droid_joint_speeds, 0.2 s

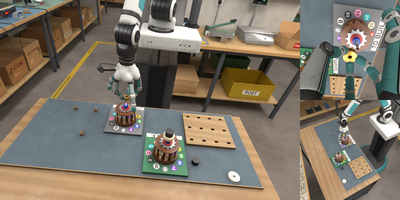R joints 16 25 122 1 33 -150, 483 -116 180, 1 1 -100, -69 72 0, 23, tips 0 -19 146, 89 -29 145, 12 16 146, -12 16 146, -89 -29 145. Torso joints 819. Base. Camera 1102 -19 639, -80 0 -60, -6 99 8

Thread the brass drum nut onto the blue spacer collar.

[0.06, -0.05, 0.20, -0.05, -0.18, -0.29, 0.95, 0.000, 0.000, 0.000, 0.000, 0.000, 0.000, 0.000, 0.000, 0.000, 0.000, 0.000, 0.000, 0.000, 0.000, 0.000, 0.000, 0.000, 0.000, 0.00]
